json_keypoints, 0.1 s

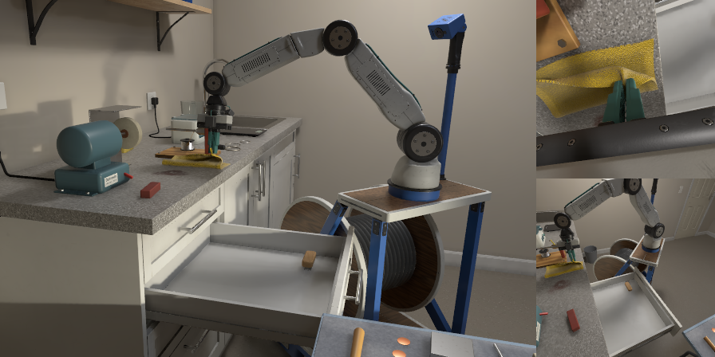R -144 -616 350, 12 -13 -98, 75 66 0, 4. Camera 1260 -1240 657, -83 50 -26, 51 86 2
{"arm": {"points": [-158.2, -600.4, 468.5, -153.0, -624.0, 350.4, -134.8, -608.0, 350.4]}}

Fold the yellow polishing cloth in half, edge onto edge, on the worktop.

{"arm": {"points": [-141.7, -612.0, 465.3, -137.5, -634.8, 347.1, -121.1, -623.4, 347.2]}}
